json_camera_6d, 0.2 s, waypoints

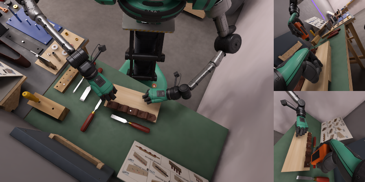R -129 4 754, 0 37 93, 75 61 -24, 29, tips 5 24 122, 29 63 126, 5 72 129, -13 57 120, -27 54 109. L 54 34 907, -45 30 84, 89 14 43, 0, tips 21 -44 81, 17 -47 124, 6 -44 74, -10 -40 66, -22 -39 60. Base. Camera 1732, 4 -33 -94
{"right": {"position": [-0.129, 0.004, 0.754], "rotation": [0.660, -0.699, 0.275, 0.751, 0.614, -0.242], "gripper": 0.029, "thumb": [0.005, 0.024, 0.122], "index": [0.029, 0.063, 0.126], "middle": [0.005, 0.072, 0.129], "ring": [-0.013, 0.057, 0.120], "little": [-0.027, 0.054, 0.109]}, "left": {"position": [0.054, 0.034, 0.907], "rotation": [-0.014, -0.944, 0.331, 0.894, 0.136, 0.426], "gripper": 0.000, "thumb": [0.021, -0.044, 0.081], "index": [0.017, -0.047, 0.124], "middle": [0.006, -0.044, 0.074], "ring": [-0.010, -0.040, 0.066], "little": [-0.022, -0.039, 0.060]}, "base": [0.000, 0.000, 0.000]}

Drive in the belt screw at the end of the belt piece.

{"right": {"position": [-0.132, 0.005, 0.761], "rotation": [0.660, -0.700, 0.271, 0.751, 0.618, -0.233], "gripper": 0.014, "thumb": [0.019, 0.065, 0.106], "index": [0.020, 0.033, 0.114], "middle": [0.004, 0.042, 0.119], "ring": [-0.012, 0.056, 0.119], "little": [-0.028, 0.052, 0.109]}, "left": {"position": [0.053, 0.038, 0.913], "rotation": [-0.012, -0.945, 0.326, 0.897, 0.134, 0.421], "gripper": 0.000, "thumb": [0.021, -0.044, 0.081], "index": [0.017, -0.048, 0.124], "middle": [0.006, -0.044, 0.074], "ring": [-0.009, -0.040, 0.066], "little": [-0.022, -0.039, 0.060]}, "base": [0.000, 0.000, 0.000]}
